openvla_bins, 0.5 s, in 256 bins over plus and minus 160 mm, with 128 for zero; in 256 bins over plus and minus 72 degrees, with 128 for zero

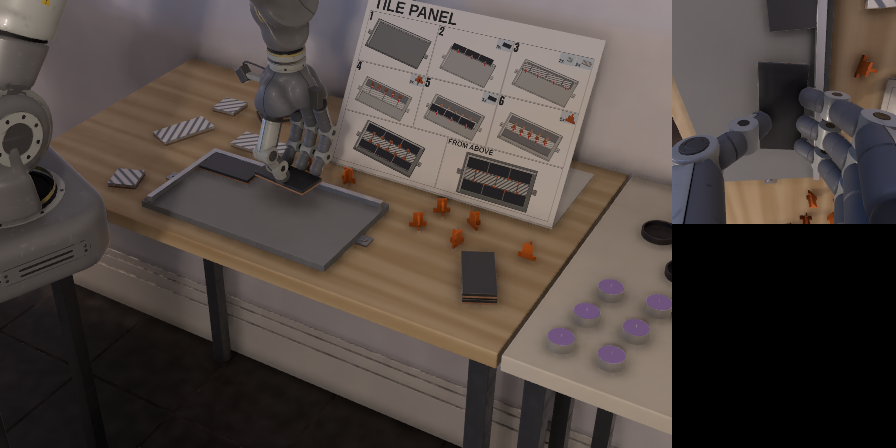R -71 -98 1635, 2 83 56, 63 -44 64, 25, tips 0 -25 176, 30 23 178, 0 23 178, -30 23 178. Base. Camera 906, -2 -83 -56

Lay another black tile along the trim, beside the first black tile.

117 131 148 128 119 122 18 128 128 128 128 128 128 128 128 128 128 128 128 128 128 128
